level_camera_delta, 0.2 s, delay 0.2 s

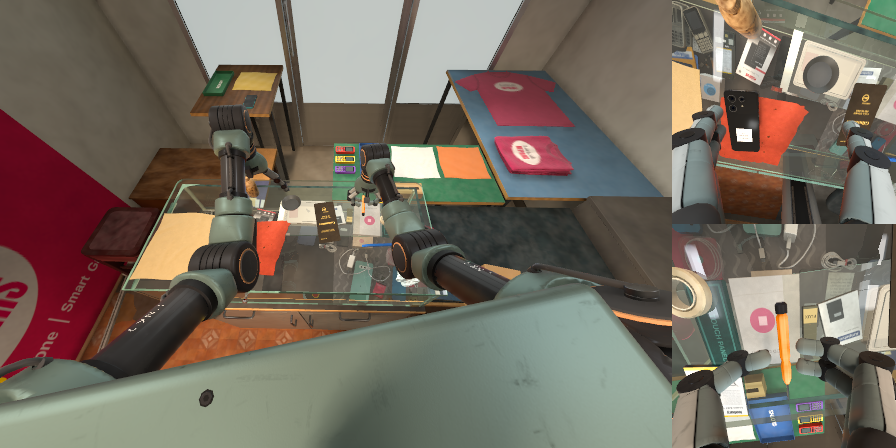R 105 686 507, -3 100 0, -99 -3 10, 24, tips 0 -21 130, 12 19 130, -12 19 130. L -231 540 449, 0 100 0, 98 0 19, 126, tips 0 75 145, 12 -74 147, -12 -74 147. Base. Camera 1014, 0 85 52, 100 0 0

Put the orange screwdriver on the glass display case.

R501509501500500500499t500500499i500500500m500500500 L500500500
